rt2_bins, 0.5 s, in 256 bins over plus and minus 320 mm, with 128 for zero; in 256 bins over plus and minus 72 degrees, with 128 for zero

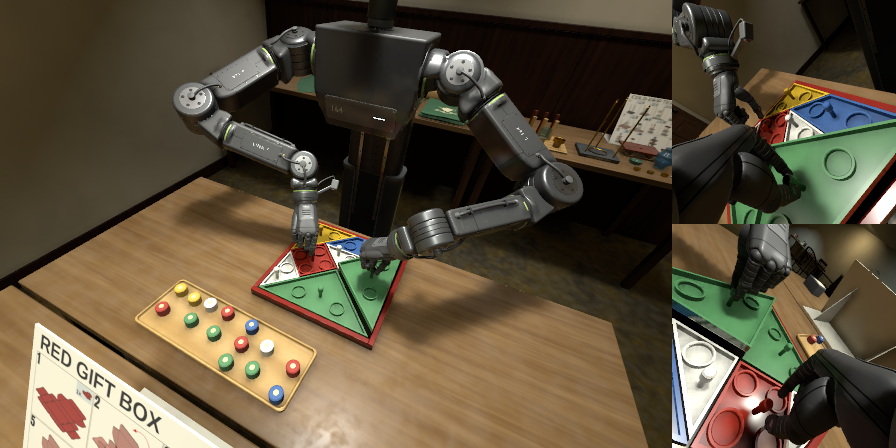R 373 1 65, 2 1 -100, 84 54 2, 12, tips 12 23 105, 13 57 106, 5 37 63, -8 34 55, -18 32 50. L 373 170 75, 0 0 -100, 15 99 0, 2, tips 13 -29 105, 13 -49 106, 6 -38 53, -9 -35 47, -18 -35 43. Base. Camera 860 266 594, -72 -30 -63, -43 90 7

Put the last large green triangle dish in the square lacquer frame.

0 128 128 128 128 128 128 219 128 128 128 128 128 128 128 128 128 128 128 128 128 128 128 128 128 124 128 129 127 255 128 128 128 128 128 128 128 128 128 128 128 128 128 128 128 128 128 128
